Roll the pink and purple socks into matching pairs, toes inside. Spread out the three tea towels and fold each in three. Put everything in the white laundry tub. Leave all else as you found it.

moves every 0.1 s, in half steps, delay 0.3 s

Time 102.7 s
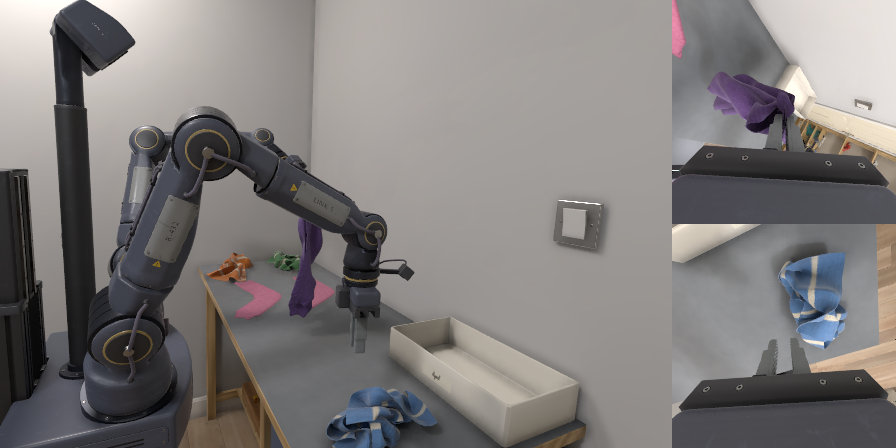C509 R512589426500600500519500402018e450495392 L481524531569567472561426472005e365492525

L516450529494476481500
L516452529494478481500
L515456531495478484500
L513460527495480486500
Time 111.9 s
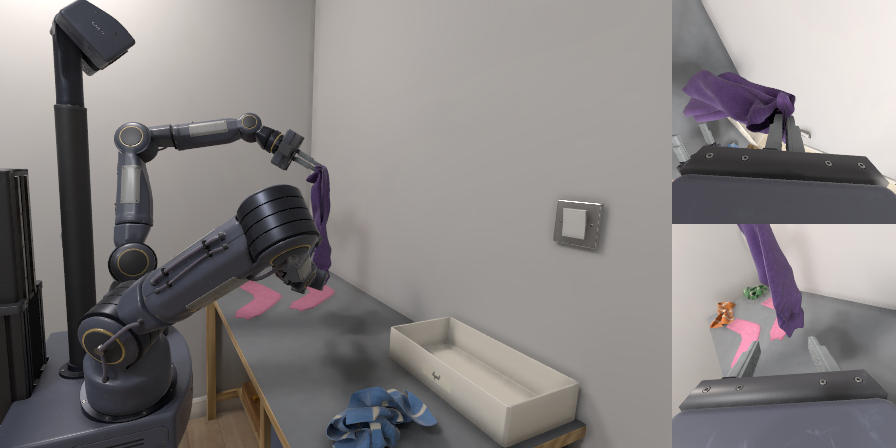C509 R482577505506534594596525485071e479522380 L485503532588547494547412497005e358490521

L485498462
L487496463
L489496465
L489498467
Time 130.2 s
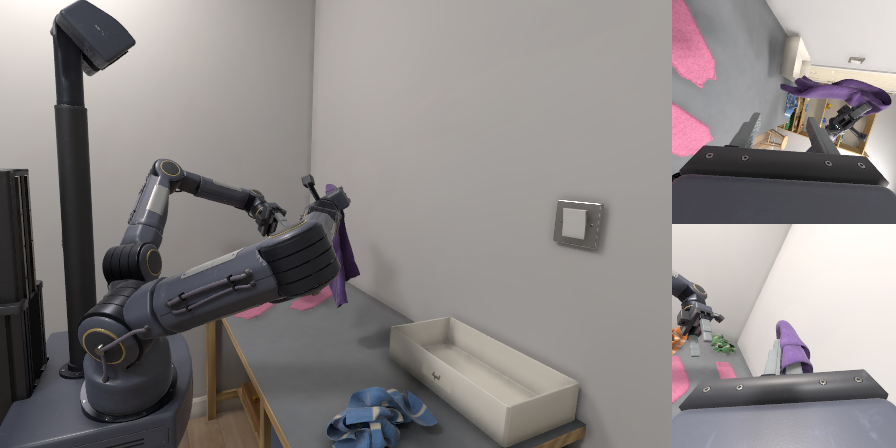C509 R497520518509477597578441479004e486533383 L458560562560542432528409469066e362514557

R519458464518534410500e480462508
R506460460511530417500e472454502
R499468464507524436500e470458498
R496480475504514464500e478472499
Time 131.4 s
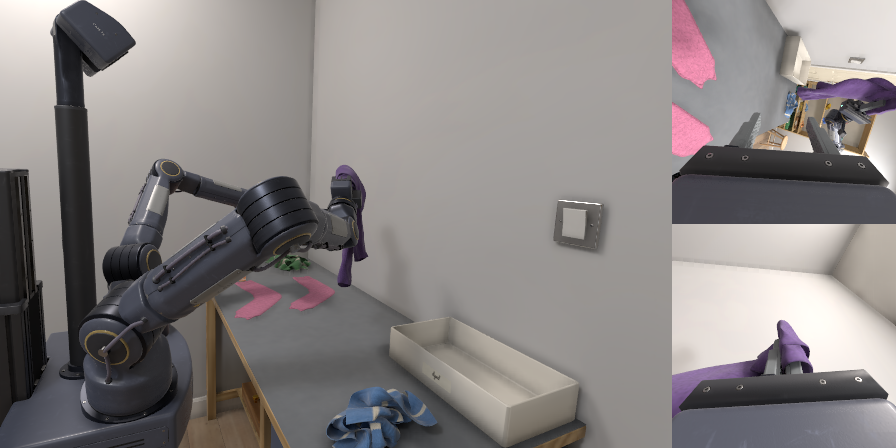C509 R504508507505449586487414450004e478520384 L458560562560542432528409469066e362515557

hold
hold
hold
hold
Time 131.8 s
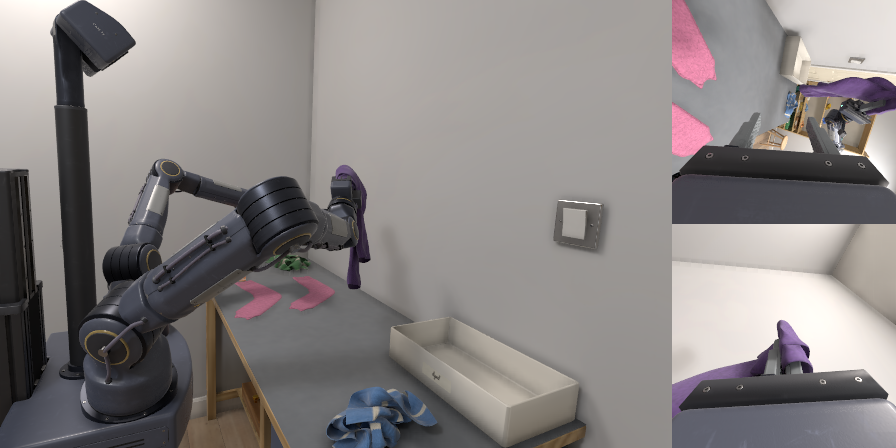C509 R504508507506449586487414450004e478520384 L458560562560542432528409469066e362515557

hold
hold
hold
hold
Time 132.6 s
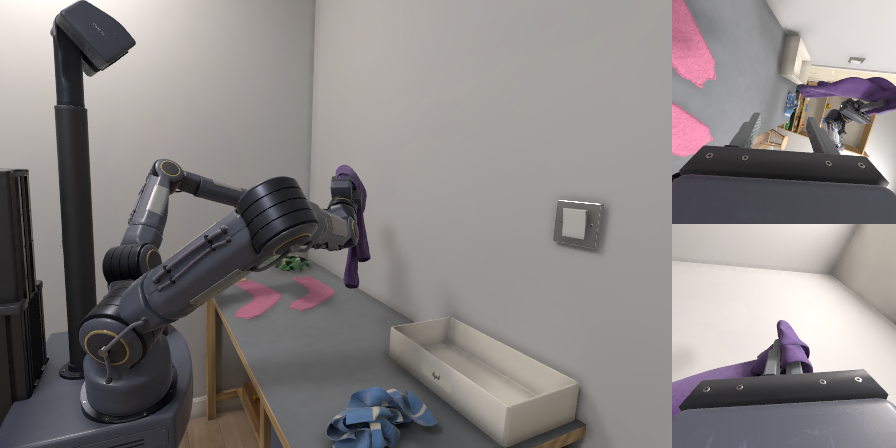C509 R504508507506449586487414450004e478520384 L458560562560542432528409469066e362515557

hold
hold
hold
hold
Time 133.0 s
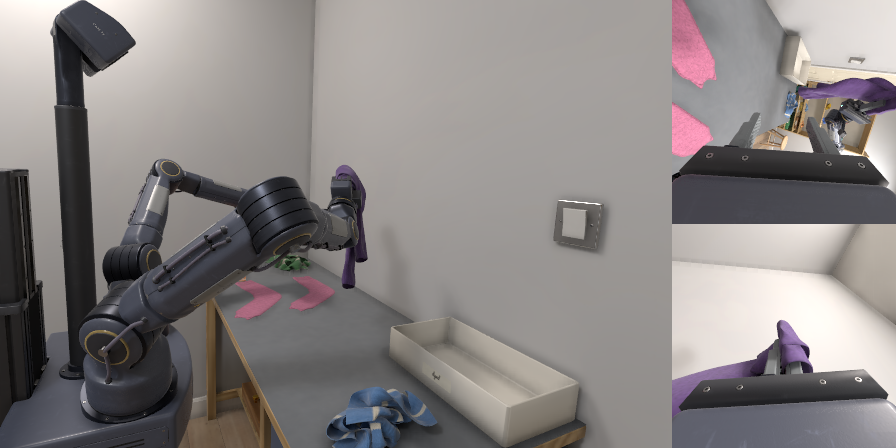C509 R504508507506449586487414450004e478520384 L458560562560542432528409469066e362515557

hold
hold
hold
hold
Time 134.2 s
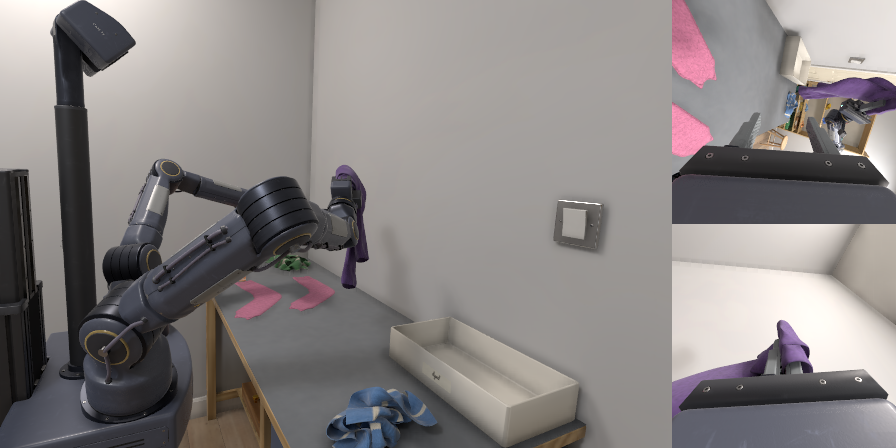C509 R504508507506449586487414450004e478520384 L458560562560542432528409469066e362515557

hold
R498516499490506490500
R498532499480510480500
R498538499475510477500
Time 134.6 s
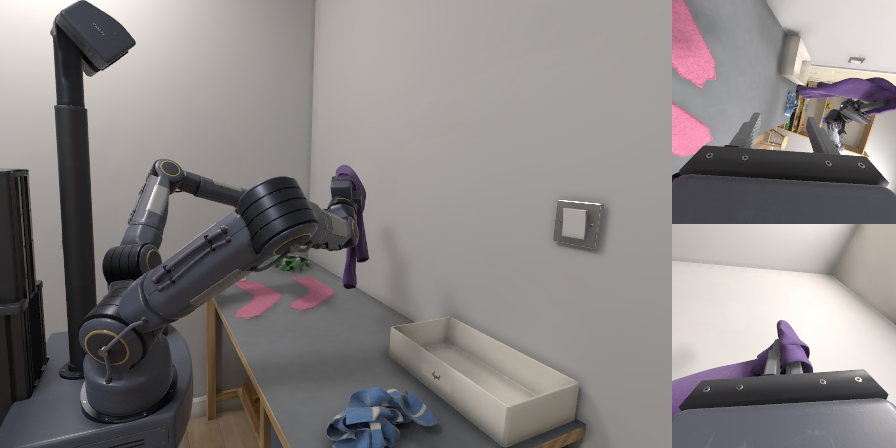C509 R504508507506449586487414450004e478520384 L458560562560542432528409469066e362515557

R499538502474512474500
R497522500482518457500
R498506499492524440500
R498498499495526432500
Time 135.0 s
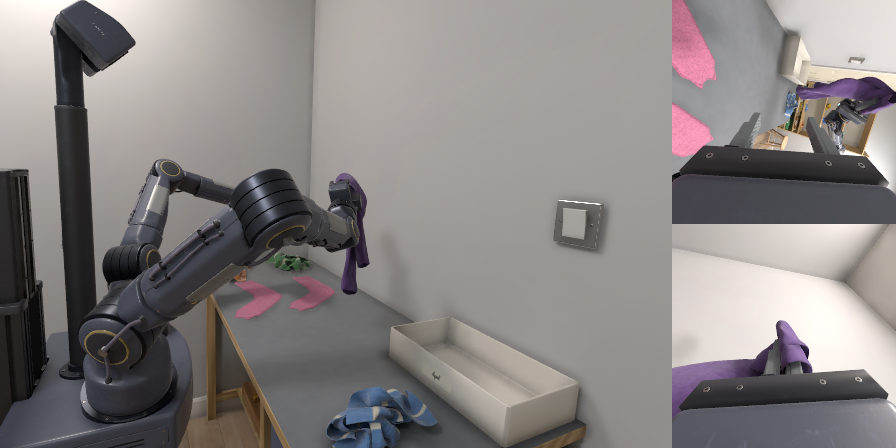C509 R504515507505461592472411464004e474516382 L458560562560542432528409469066e362515557

R497498498496524433500
R498498496496524430500
R500498497496526430500
R500498497497526429500
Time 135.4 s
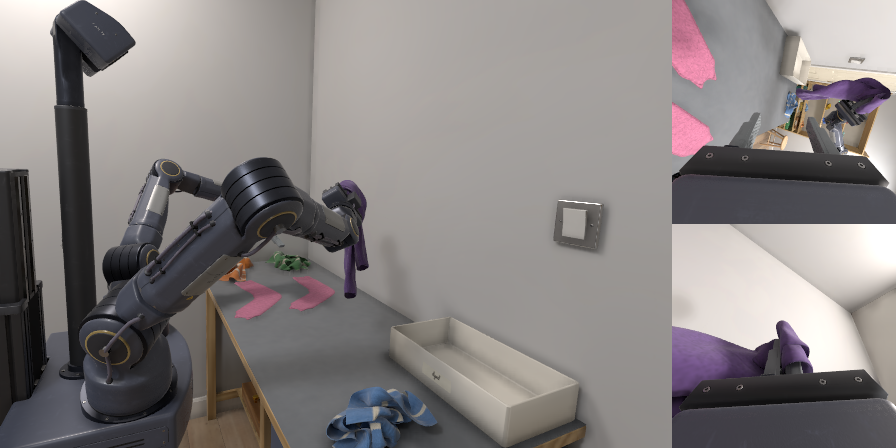C509 R504517508506466594431430479004e472513384 L458560562560542432528409469066e362515557

R498498499497526429500
R498498499496524430500
R497498498496524430500
R500498497494526429500
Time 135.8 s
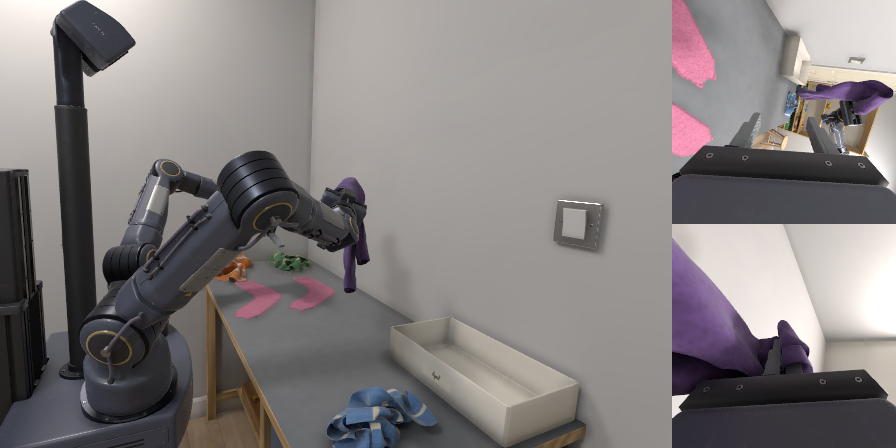C509 R504517508506466594403475497004e470511385 L458560562560542432528409469066e362515557

R500498497496526430500
R500498497496526430500
R498498499496526430500
R497498498496526430500
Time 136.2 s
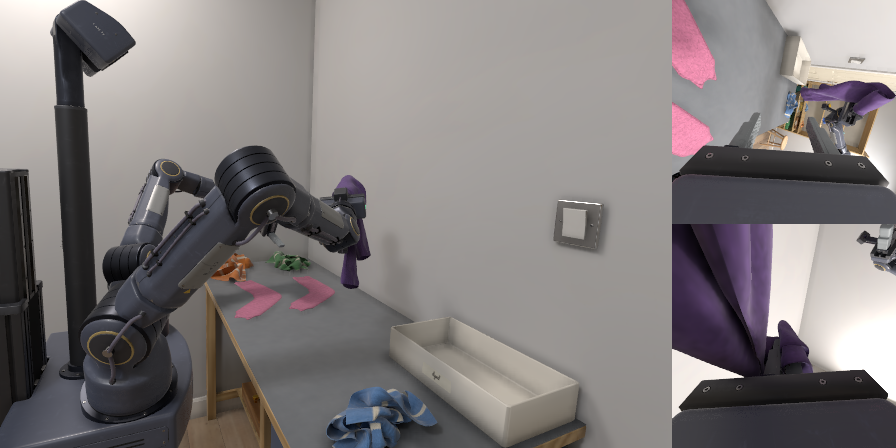C509 R504516508506466594405526515004e469509386 L458560562560542432528409469066e362515557

R497498498497524429500
R500498497496526428500
R500498497496526430500
R497498498496526430500
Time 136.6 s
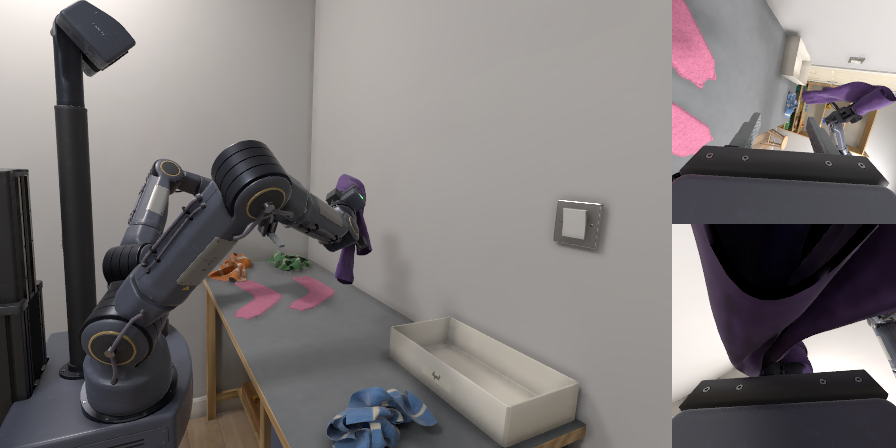C509 R504516508506466594435570530004e467508388 L458560562560542432528409469066e362515557

R500500497495524435500
R500500497498514459500
R498498499499504484500
hold
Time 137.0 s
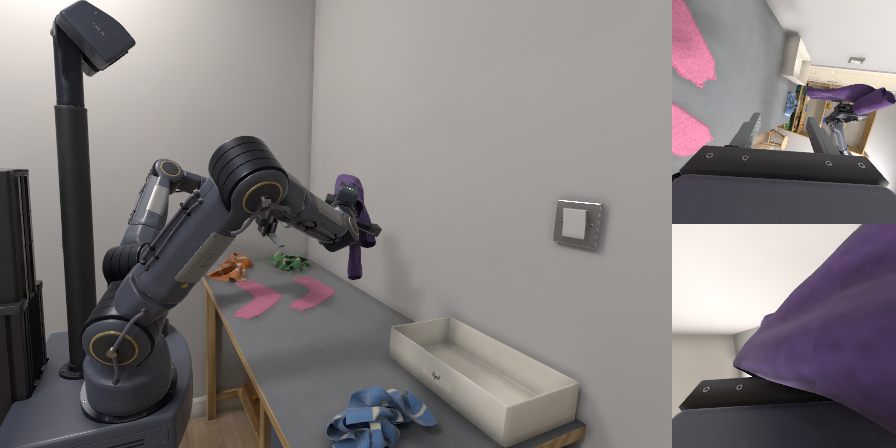C509 R504516508506466594485593535004e466506389 L458560562560542432528409469066e362515557

hold
hold
hold
R498498496
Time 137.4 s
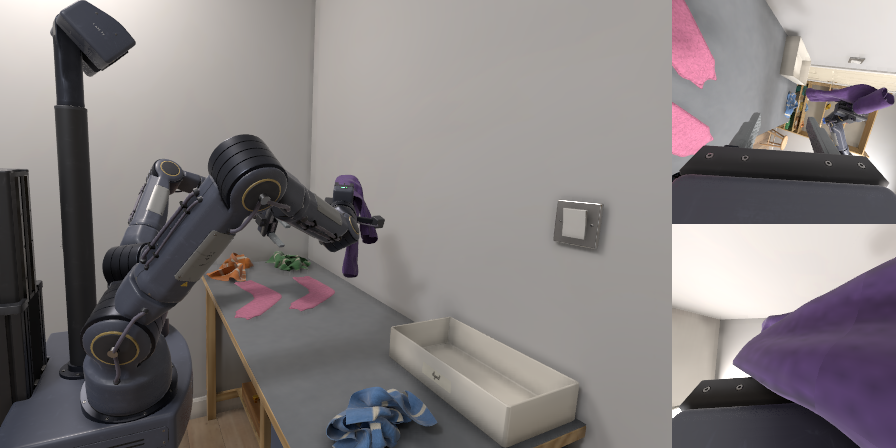C509 R504517508505466594498594534004e466506389 L458560562560542432528409469066e362515557

R499498494
hold
hold
hold
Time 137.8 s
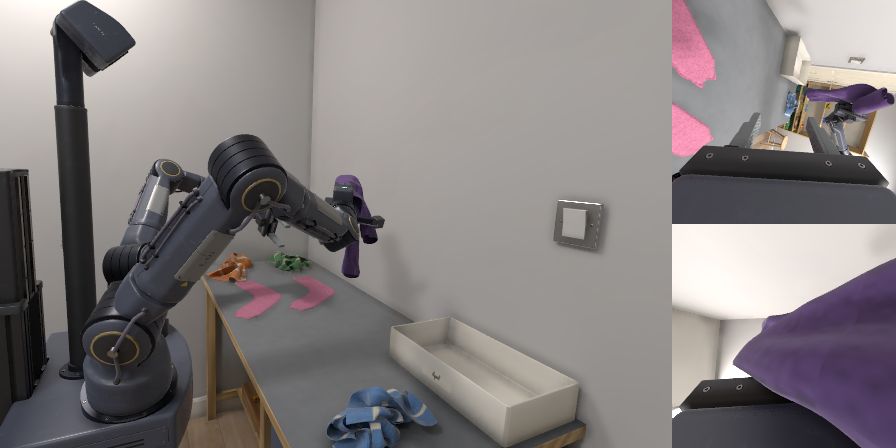C509 R504517508506466594498594534004e466506389 L458560562560542432528409469066e362515557

hold
hold
hold
hold
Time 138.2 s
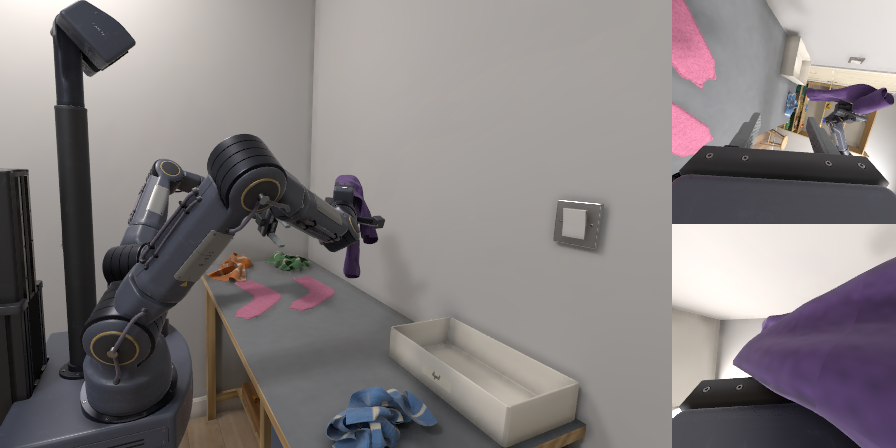C509 R504517507506466594498594534004e466506389 L458560562560542432528409469066e362515557

hold
hold
hold
hold
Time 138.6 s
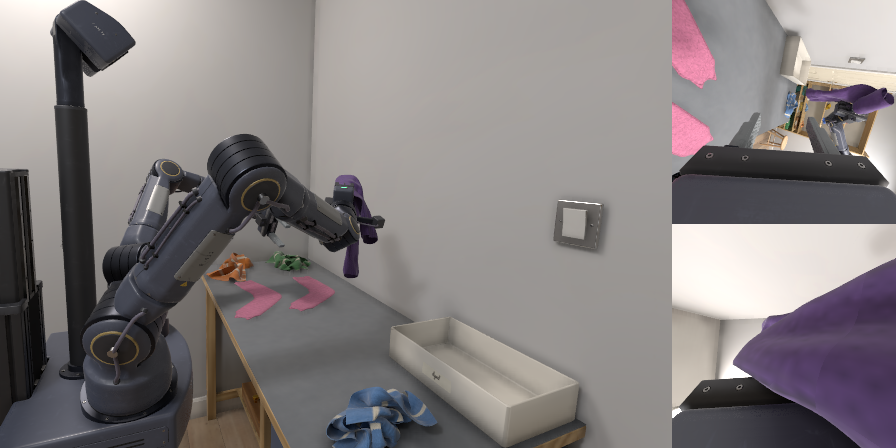C509 R504517507506466594498594534004e466506389 L458560562560542432528409469066e362515557

hold
R504526505486504495500
R509552511473508493500
R512560511469510492500
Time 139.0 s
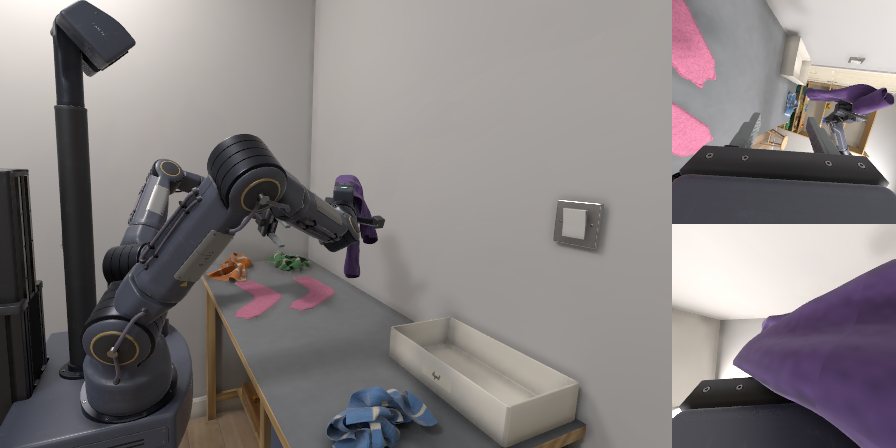C509 R504517507506466594498594534004e466506389 L458560562560542432528409469066e362515557

R514560508467510491500
R516560505467512488500
R520558500468512489500
R521556495470512491500
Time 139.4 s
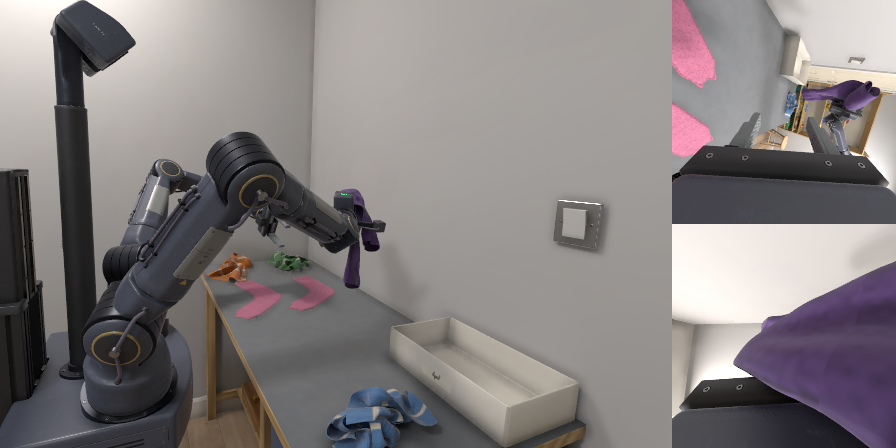C509 R507529510511487599505599513004e464505390 L458560562560542432528409469066e362515557

R525554489469512488500
R527552487469512488500
R529548484471514486500
R523542482473510483500
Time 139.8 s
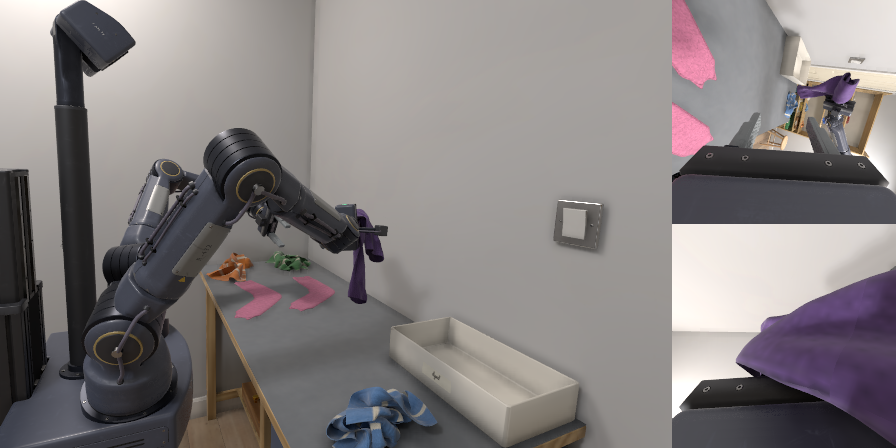C509 R512542510519509598513598489004e463503392 L458560562560542432528409469066e362515557

R517536483474506478500
R505524489477498474500
R491514496482490470500
R487508498484486471500
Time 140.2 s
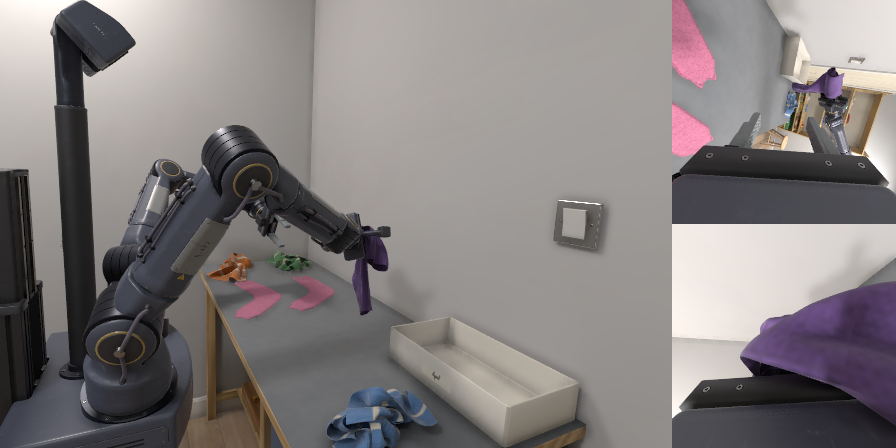C509 R518552506529525592524591467004e462502393 L458560562560542432528409469066e362515557

R487508498484484471500
R488510499484484471500
R490510497486486472500
R491512496485486469500
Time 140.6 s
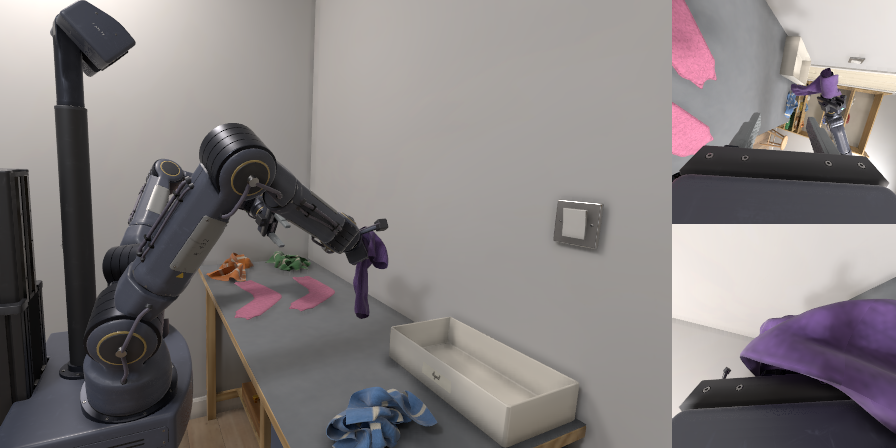C509 R516554506527531591547579459004e461501394 L458560562560542432528409469066e362515557

R491510496485486469500
R494510495486486472500
R494510495484484471500
R495510494485484469500
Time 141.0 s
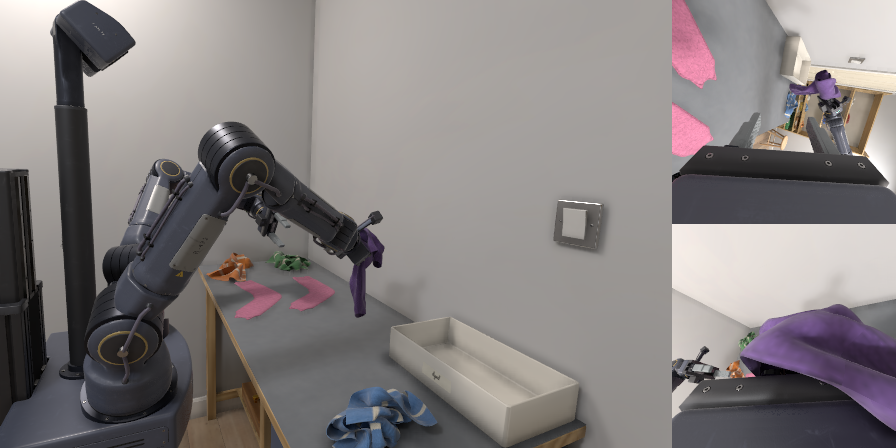C509 R514557506524537590569559457004e460501395 L458560562560542432528409469066e362515557

R495510494487486471500
R496510492487486471500
R497510493485486469500
R500510493485486469500
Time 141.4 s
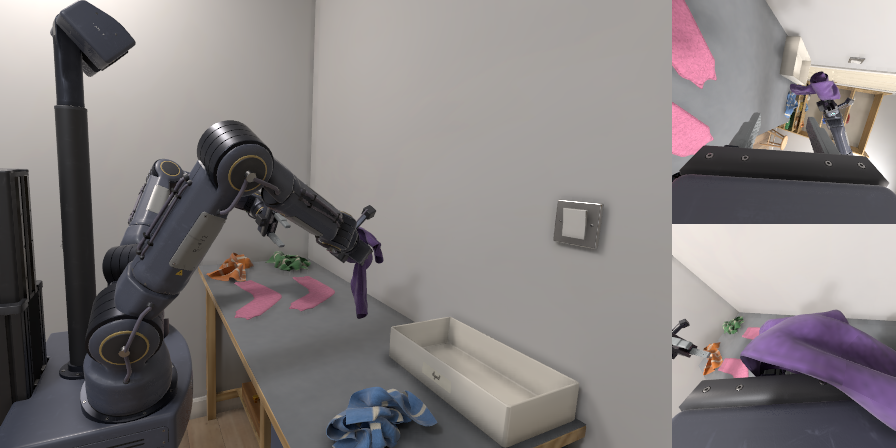C509 R513560505523541588583540460004e460500396 L458560562560542432528409469066e362515557

R500508493485486469500
R501508491485486469500
R501508491485486469500
R501508491485486469500
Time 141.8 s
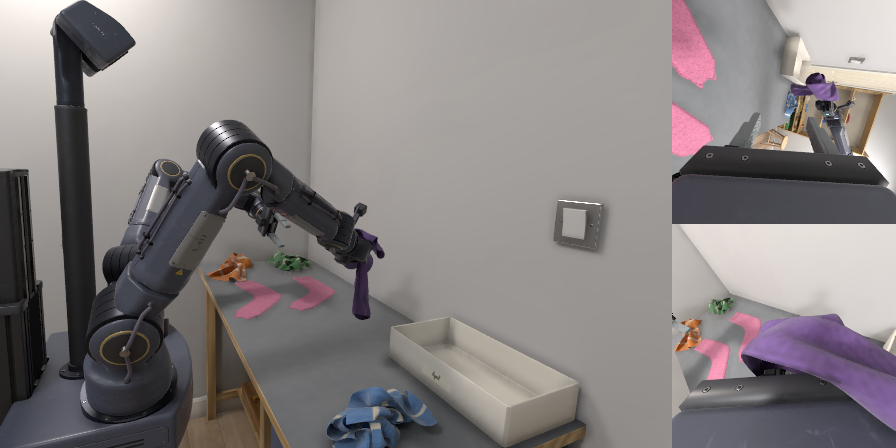C509 R513562504523546586593516467004e459500396 L458560562560542432528409469066e362515557

R503506492487488471500
R503506492487486471500
R504504491485486469500
R506504492485486469500
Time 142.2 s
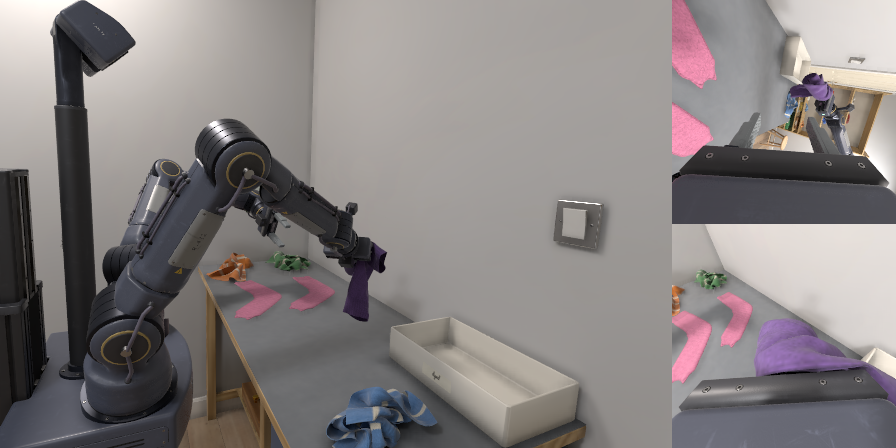C509 R514564503525550583597491476004e459499397 L458560562560542432528409469066e362515557

R506504492485486469500
R509504491487488471500
R509502491485488469500
R509500491485486469500
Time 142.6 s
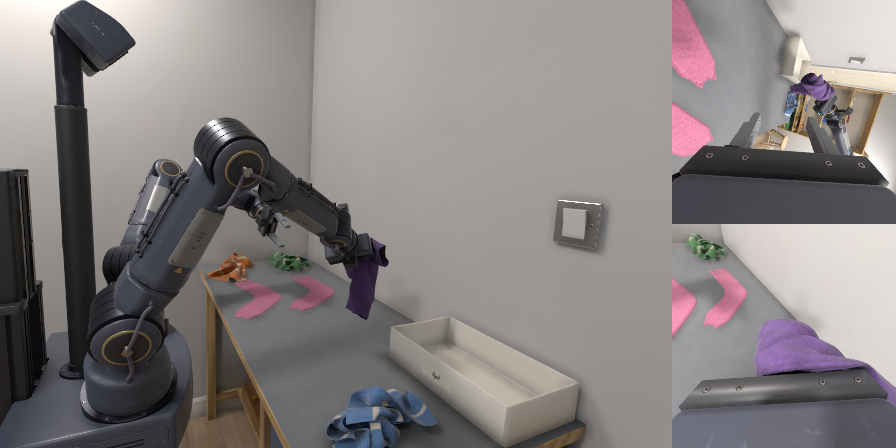C509 R515565501528553580594467489004e458499397 L458560562560542432528409469066e362515557

R507498493485486469500
R510500493487488471500
R509498494489488475500
R504498495493492485500
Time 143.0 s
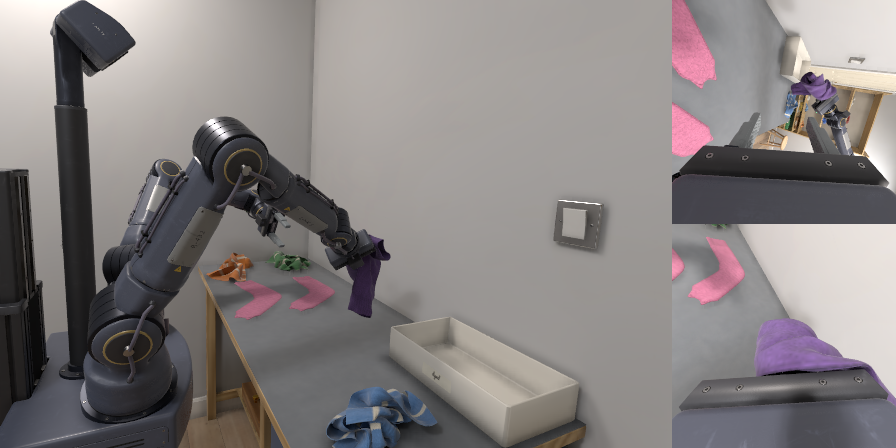C509 R518566500532555577584446503004e457498398 L458560562560542432528409469066e362515557

hold
hold
hold
hold
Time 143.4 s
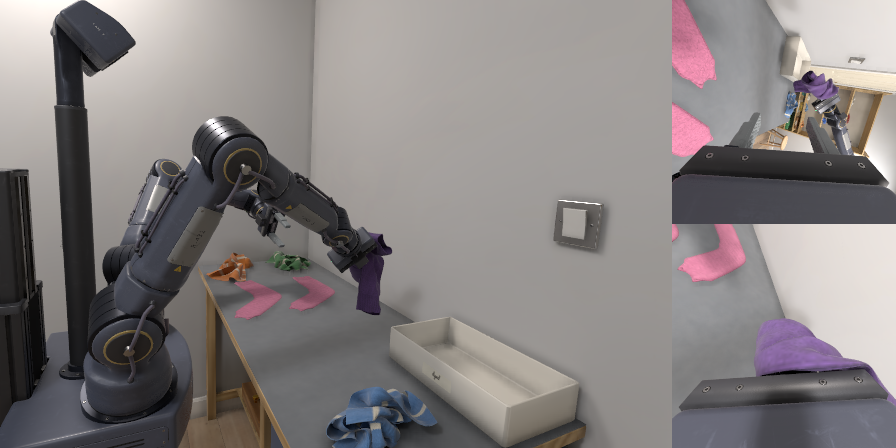C509 R519566499535555576577437511004e457498398 L458560562560542432528409469066e362515557

hold
hold
hold
hold
